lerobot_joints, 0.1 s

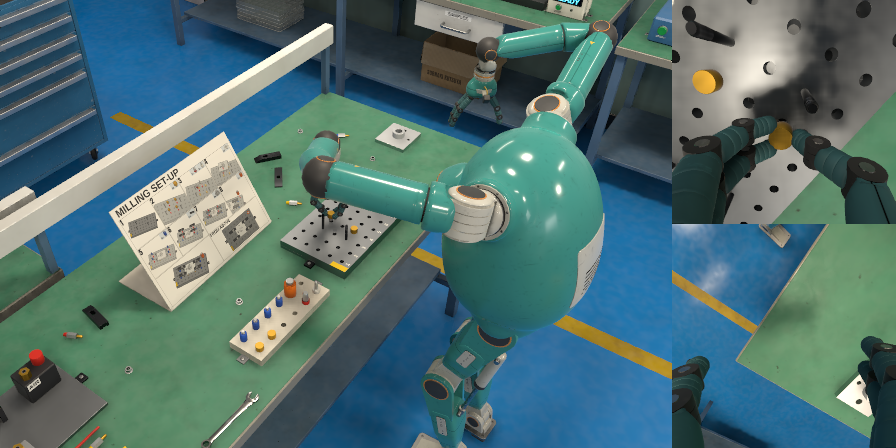R joints 84 115 -78 132 105 -78 -4, 284 -398 191, 1 1 -100, 78 63 1, 126, tips 0 -75 146, 12 74 147, -12 74 147. L joints 96 42 -95 87 -80 69 92, 481 96 62, -4 -2 -100, 86 51 -4, 11, tips 0 14 145, 12 -14 147, -12 -13 146. Torso joints 485. Base. Camera -370 1297 1311, 43 -62 -66, -82 -58 1
{"right_j1.pos": 83.9, "right_j2.pos": 114.7, "right_j3.pos": -77.9, "right_j4.pos": 131.8, "right_j5.pos": 104.7, "right_j6.pos": -77.6, "right_j7.pos": -3.7, "right_grip.pos": 100, "right_thumb_x.pos": 0.0, "right_thumb_y.pos": -75.0, "right_thumb_z.pos": 145.6, "right_index_x.pos": 11.5, "right_index_y.pos": 73.7, "right_index_z.pos": 146.7, "right_middle_x.pos": -11.5, "right_middle_y.pos": 73.7, "right_middle_z.pos": 146.7, "left_j1.pos": 95.9, "left_j2.pos": 42.4, "left_j3.pos": -95.4, "left_j4.pos": 86.9, "left_j5.pos": -79.9, "left_j6.pos": 68.9, "left_j7.pos": 91.7, "left_grip.pos": 9, "left_thumb_x.pos": 0.0, "left_thumb_y.pos": 14.1, "left_thumb_z.pos": 145.3, "left_index_x.pos": 11.5, "left_index_y.pos": -14.3, "left_index_z.pos": 146.8, "left_middle_x.pos": -11.5, "left_middle_y.pos": -13.2, "left_middle_z.pos": 146.1, "t1.pos": 485.5, "forward.pos": 0.0, "left.pos": 0.0, "turn_left.pos": 0.0}

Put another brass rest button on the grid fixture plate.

{"right_j1.pos": 83.9, "right_j2.pos": 114.7, "right_j3.pos": -77.9, "right_j4.pos": 131.8, "right_j5.pos": 104.7, "right_j6.pos": -77.5, "right_j7.pos": -3.7, "right_grip.pos": 100, "right_thumb_x.pos": 0.0, "right_thumb_y.pos": -74.9, "right_thumb_z.pos": 145.6, "right_index_x.pos": 11.5, "right_index_y.pos": 73.6, "right_index_z.pos": 146.8, "right_middle_x.pos": -11.5, "right_middle_y.pos": 73.6, "right_middle_z.pos": 146.8, "left_j1.pos": 95.6, "left_j2.pos": 42.2, "left_j3.pos": -95.6, "left_j4.pos": 86.7, "left_j5.pos": -80.2, "left_j6.pos": 68.7, "left_j7.pos": 91.7, "left_grip.pos": 0, "left_thumb_x.pos": 0.0, "left_thumb_y.pos": 1.9, "left_thumb_z.pos": 140.4, "left_index_x.pos": 11.5, "left_index_y.pos": -3.5, "left_index_z.pos": 142.8, "left_middle_x.pos": -11.5, "left_middle_y.pos": -5.1, "left_middle_z.pos": 143.1, "t1.pos": 485.5, "forward.pos": -0.1, "left.pos": 0.1, "turn_left.pos": 0.0}
